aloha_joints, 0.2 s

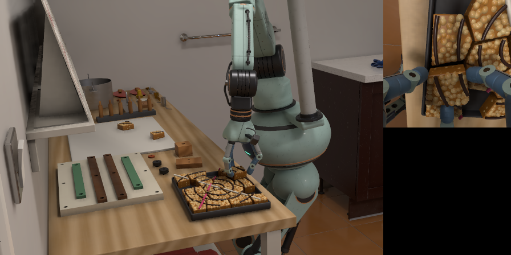R joints -63 33 109 -20 35 98, 220 428 900, 9 0 -100, 94 -32 8, 51, tips 0 -34 147, 29 17 147, -29 17 146. Torso joints 284. Base. Camera 566 1704 1418, -16 -95 -28, -98 19 -6
[-1.103, 0.571, 1.894, -0.341, 0.607, 1.709, 0.36, 0.000, -0.034, 0.147, 0.029, 0.017, 0.147, -0.029, 0.017, 0.146, 0.284, 0.000, 0.000, 0.000]

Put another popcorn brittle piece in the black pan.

[-1.102, 0.578, 1.894, -0.345, 0.600, 1.712, 0.26, 0.000, -0.031, 0.146, 0.024, 0.014, 0.145, -0.026, 0.015, 0.146, 0.284, 0.000, 0.000, 0.000]
